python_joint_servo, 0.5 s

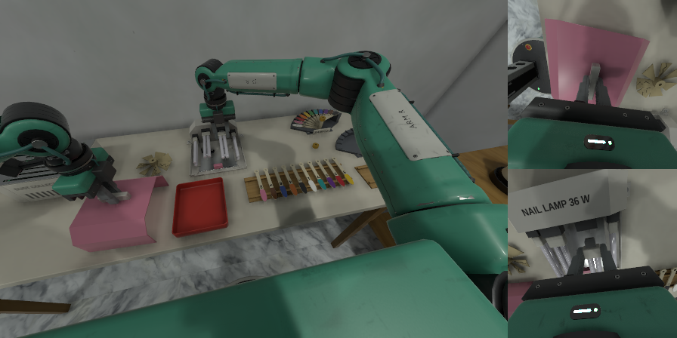R joints 101 11 -102 73 -77 84 -120, 663 -1 83, -1 0 -100, 0 -100 0, 31. L joints 128 63 -123 129 -77 82 -32, 434 293 103, 0 1 -100, 100 -6 0, 13. Torso joints 494. Base. Head -12 49. Camera 131 -14 482, 64 -13 -75, -20 -98 0
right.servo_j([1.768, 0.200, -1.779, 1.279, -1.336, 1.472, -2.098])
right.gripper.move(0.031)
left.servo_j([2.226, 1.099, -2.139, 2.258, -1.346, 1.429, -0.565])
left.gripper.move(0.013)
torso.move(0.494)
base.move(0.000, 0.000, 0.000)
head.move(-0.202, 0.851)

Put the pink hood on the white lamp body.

right.servo_j([1.746, 0.195, -1.781, 1.252, -1.341, 1.459, -2.118])
right.gripper.move(0.000)
left.servo_j([2.223, 1.102, -2.140, 2.259, -1.349, 1.424, -0.567])
left.gripper.move(0.000)
head.move(-0.200, 0.851)
